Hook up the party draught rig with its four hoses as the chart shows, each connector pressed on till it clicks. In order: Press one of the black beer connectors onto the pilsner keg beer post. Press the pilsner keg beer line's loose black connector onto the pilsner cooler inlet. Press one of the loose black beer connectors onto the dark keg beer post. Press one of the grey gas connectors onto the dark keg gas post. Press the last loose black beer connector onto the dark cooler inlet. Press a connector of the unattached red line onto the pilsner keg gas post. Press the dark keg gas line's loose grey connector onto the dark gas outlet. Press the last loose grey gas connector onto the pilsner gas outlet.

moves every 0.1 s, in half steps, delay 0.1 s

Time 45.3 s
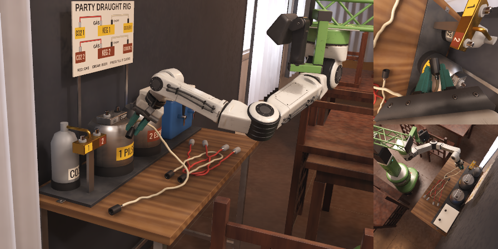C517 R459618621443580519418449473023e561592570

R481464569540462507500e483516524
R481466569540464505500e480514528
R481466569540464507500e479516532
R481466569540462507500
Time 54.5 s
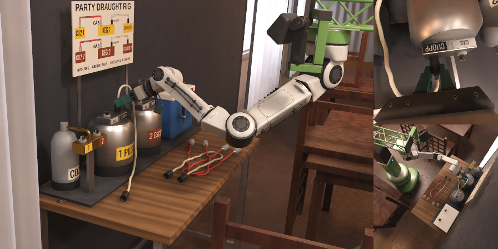C517 R441607658416550522475500403023e550607596

R502510499
R502506501
R502500501
R500496500
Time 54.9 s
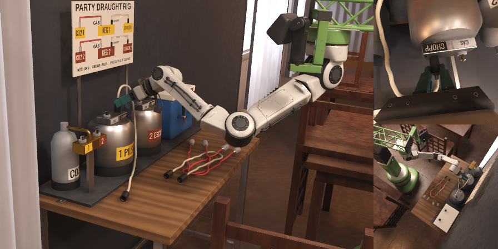C517 R441607659417552521475500403023e550606596

R501492498
hold
hold
hold
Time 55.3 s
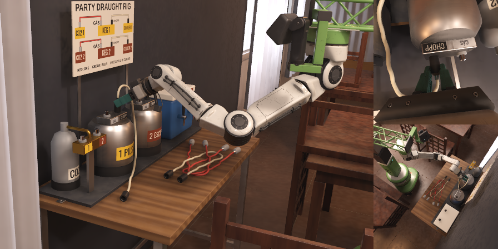C517 R441607659418553521475500403023e549606597

hold
hold
hold
hold
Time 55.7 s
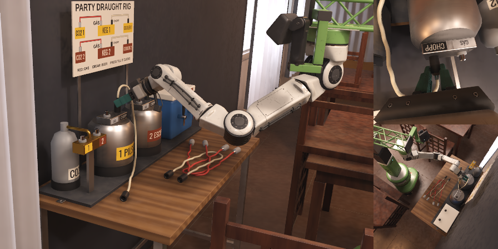C517 R441607659418554521475500403023e549605597

hold
hold
hold
hold
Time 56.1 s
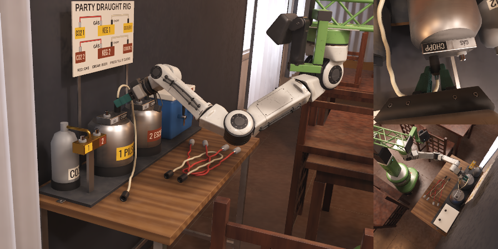C517 R441607659418554521475500403023e549605597

hold
hold
hold
hold
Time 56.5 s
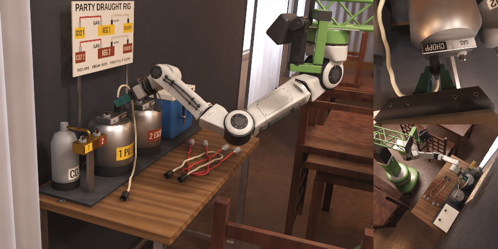C517 R441607659418554521475500403023e549605597

R502492501
Re498494493
hold
hold
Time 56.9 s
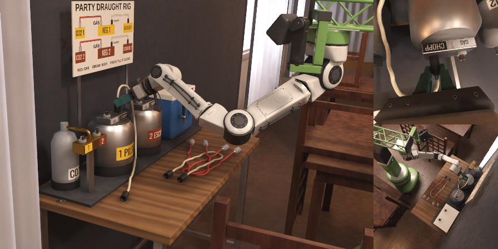C517 R441607659418554521475500403023e548604596

hold
hold
hold
hold
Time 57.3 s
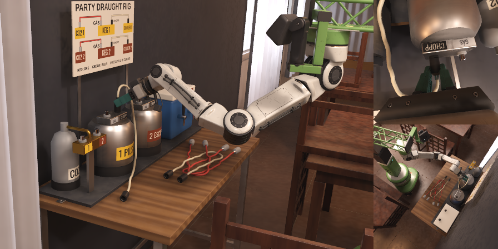C517 R441607659418554521475500403023e548604596

hold
hold
hold
hold
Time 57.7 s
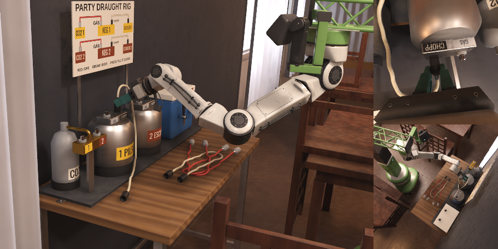C517 R441607659418554521475500403023e548604596

hold
hold
hold
hold
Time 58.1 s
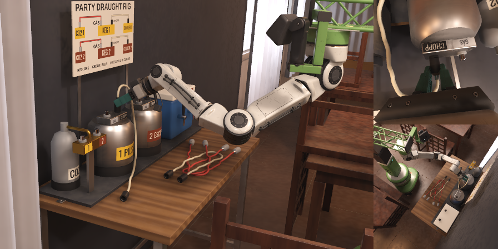C517 R441607659418554521475500403023e548604596

R502498501500500500500
hold
hold
hold
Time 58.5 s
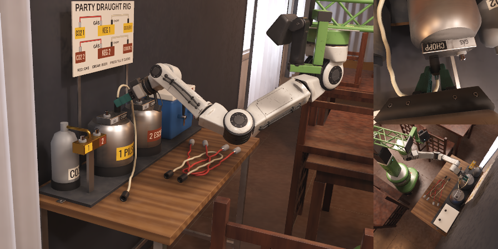C517 R441607659418554521475500403023e548604596

hold
hold
hold
hold
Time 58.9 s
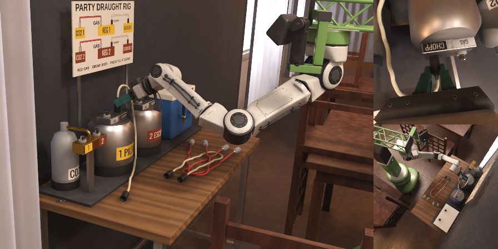C517 R441607659418554521475500403023e548604596

hold
hold
hold
hold
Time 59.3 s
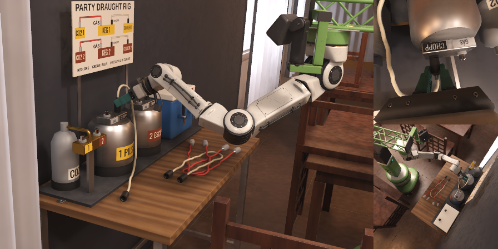C517 R441607659418554521475500403023e548604596

hold
R500498500500500500515
hold
hold
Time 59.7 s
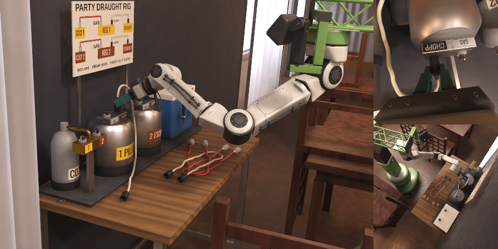C517 R441607659418554521475500403023e548604596

hold
hold
hold
R507496498
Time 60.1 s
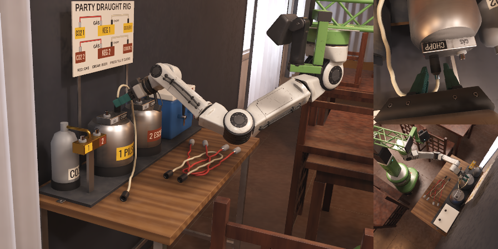C517 R441607659418554521475500403038e548604596

R518486495499500502500
R532480488498502499500
R545480481495504496500
R547492471488510491500
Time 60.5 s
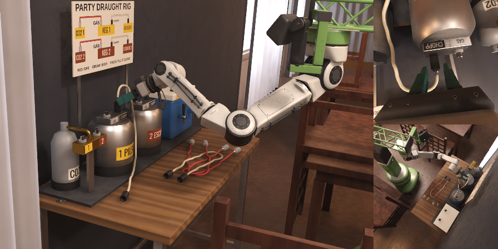C517 R447603656419554521474498403038e551605592

R542516460478520484500
R534534449469528477500
R532546442466532474500
R533550440464532472500
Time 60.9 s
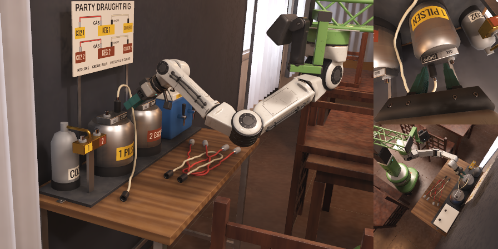C517 R455609646431569522456484412038e554601584

R533550439462532471500e502460469
R531548438462534471500
R531546438464532472500
R529548439464532472500
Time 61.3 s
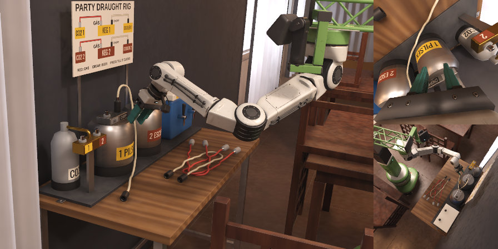C517 R461620633452586514433474431038e554594579

R525548438462532471500
R515552438462532471500
R504552441462534473500
R493554440462534473500
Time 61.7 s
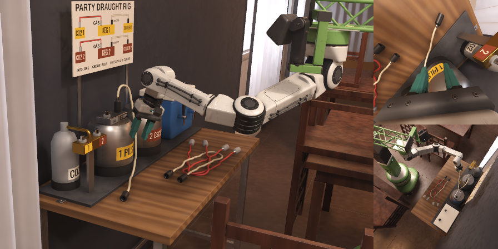C517 R465630622470595501416474453038e552589579

R489554441462532473500
R487554441462532473500
R485552440462534473500
R487552442464532474500
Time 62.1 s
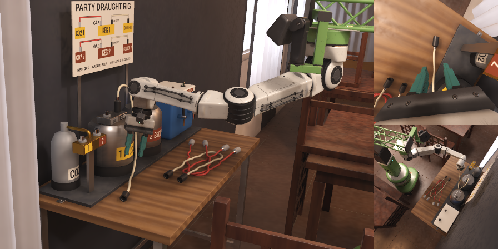C517 R461643608488596476402485486038e544583588

R490554452467528477500
R493552465472524480500
R495544480479518486500
R498532491488510492500
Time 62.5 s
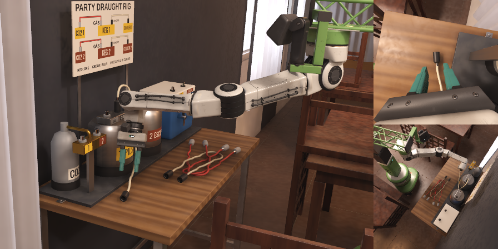C517 R460653600497591458400499505038e539584598

hold
hold
hold
R500500500
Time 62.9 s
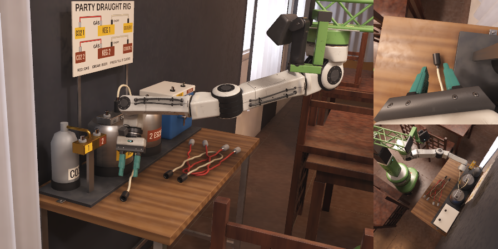C517 R460655599497590457400500506038e538584600

hold
hold
R497526487500504500500
R495554472498506499500
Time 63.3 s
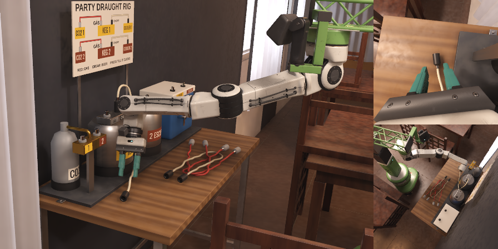C517 R460656599497590457400500507038e538584600

R495566465498506499500
R496556470500506500500
R498542477
R498528485499502502500
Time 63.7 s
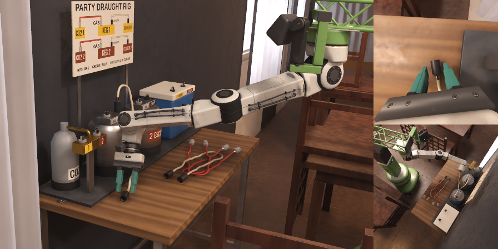C517 R459669592496590456401501511038e539590604

R500514492
hold
hold
R500498500500500500462
